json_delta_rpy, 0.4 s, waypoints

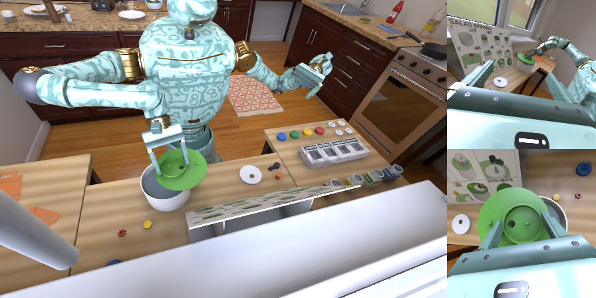R 546 -147 953, 58 11 -81, 18 -98 -1, 80. L 394 338 1084, 48 -87 -7, -86 -49 14, 110. Camera 934 -152 1459, -61 26 -75, 31 95 8

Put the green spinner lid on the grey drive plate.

{"right": {"position": {"x": -2.9, "y": -49.8, "z": -10.7}, "rotation": {"roll": -0.6, "pitch": 0.0, "yaw": 0.0}, "grip": 0.63}, "left": {"position": {"x": -0.1, "y": -0.1, "z": 0.0}}}
